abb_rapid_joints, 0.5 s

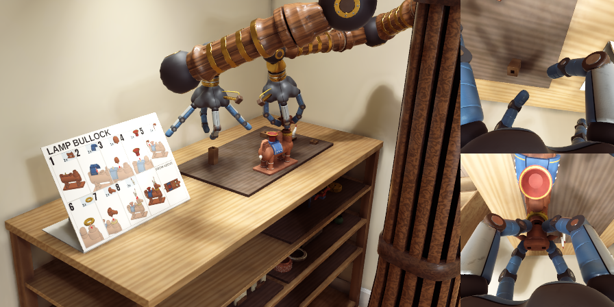R joints 35 68 -102 109 60 -104 115, 584 -143 1037, 2 -33 -95, 77 -59 22, 34, tips 0 -26 177, 25 0 177, 1 27 178, -29 -1 178. L joints 35 64 -93 90 64 -88 33, 700 120 1010, 0 0 -100, -92 40 0, 53, tips 0 36 166, 144 0 159, 0 -36 166, -146 0 158. Torso joints 548. Base. Camera -652 1270 1654, 68 -63 -37, -67 -74 2
T_ROB_R: MoveAbsJ [35.0,68.2,-102.1,108.6,59.6,-104.3,115.4], vmax, fine, tool0;
T_ROB_R: g_MoveTo 34.1;
T_ROB_R: Set_thumb [0.0,-26.3,176.9];
T_ROB_R: Set_index [24.8,0.2,176.7];
T_ROB_R: Set_middle [0.7,27.4,177.7];
T_ROB_R: Set_ring [-29.1,-1.1,178.0];
T_ROB_L: MoveAbsJ [35.3,64.3,-92.6,90.3,63.9,-87.7,32.5], vmax, fine, tool0;
T_ROB_L: g_MoveTo 52.5;
T_ROB_L: Set_thumb [0.0,35.7,166.0];
T_ROB_L: Set_index [144.4,0.0,159.1];
T_ROB_L: Set_middle [-0.5,-36.4,166.4];
T_ROB_L: Set_ring [-145.8,0.0,157.7];
Set_torso [548.3];
Set_base [0.0,0.0,0.0];

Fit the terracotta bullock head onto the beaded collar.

T_ROB_R: MoveAbsJ [35.8,70.2,-104.3,108.4,61.8,-99.6,115.7], vmax, fine, tool0;
T_ROB_R: g_MoveTo 19.2;
T_ROB_R: Set_thumb [0.0,-24.0,175.8];
T_ROB_R: Set_index [21.6,1.2,174.9];
T_ROB_R: Set_middle [-3.7,16.8,172.5];
T_ROB_R: Set_ring [-17.2,3.4,172.7];
T_ROB_L: g_MoveTo 53.4;
T_ROB_L: Set_index [147.2,0.0,156.4];
T_ROB_L: Set_middle [-0.4,-37.0,166.6];
T_ROB_L: Set_ring [-145.7,0.0,157.8];
Set_base [0.0,0.1,0.0];
